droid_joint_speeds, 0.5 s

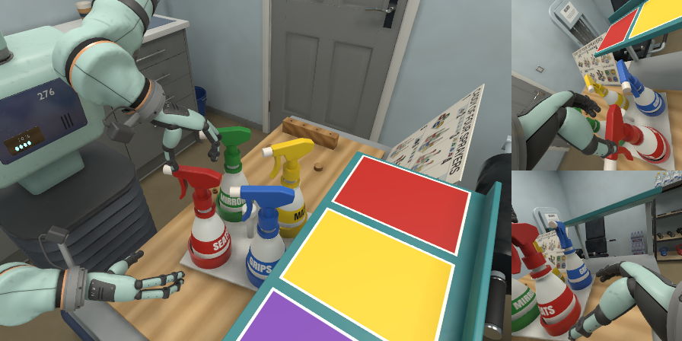R joints 46 59 -53 122 40 -30 112, 470 -46 121, -4 87 -49, 100 6 3, 81, tips 13 -10 103, 20 89 104, 5 89 105. L joints 142 38 -114 99 146 -110 170, 470 81 282, -2 0 -100, -46 -89 1, 54, tips 13 -6 105, 20 -73 105, 6 -73 106. Torso joints 229. Base. Camera 792 -189 607, -44 61 -66, 82 57 -2

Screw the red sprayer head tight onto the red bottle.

[-0.33, -0.95, 0.13, -0.47, -0.55, 0.11, -0.02, 0.00, 0.000, 0.000, 0.000, 0.000, 0.000, 0.000, 0.000, 0.000, 0.000, 0.17, -0.25, -0.35, -0.23, 0.35, 0.11, 0.04, 0.32, 0.000, 0.000, 0.000, 0.000, 0.000, 0.000, 0.000, 0.000, 0.000, 0.001, 0.000, 0.000, 0.000]
